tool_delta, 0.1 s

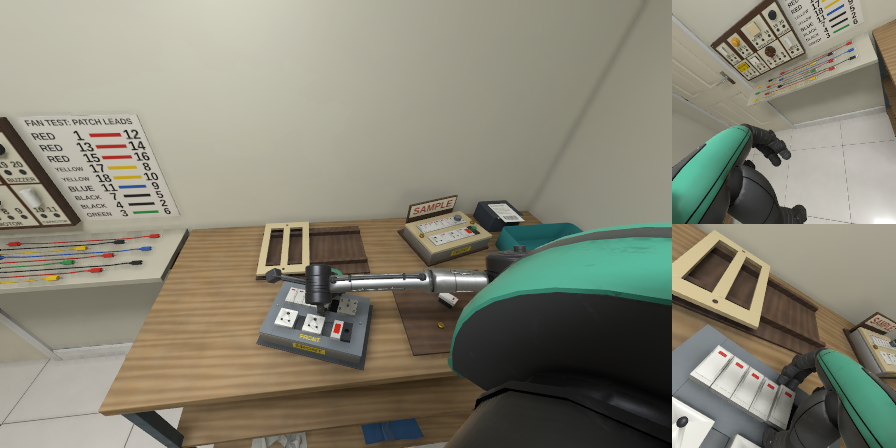R -21 578 422, -1 100 1, 23 -1 97, 51, tips 15 12 124, 24 79 126, 6 79 125, -10 42 58, -22 41 52. L -656 259 -60, 1 100 0, 58 0 -81, 55, tips 15 -12 124, 24 -81 126, 6 -82 125, -10 -40 66, -21 -39 60. Base. Head -35 37. Camera 637, 1 61 79, 100 -1 0

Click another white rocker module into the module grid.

R500500502500500500511t501495501i500506499m500505500r500498504l501499504 L500500500500500500501t500501500i500500500m500499500r500500500l500500500 B500500500
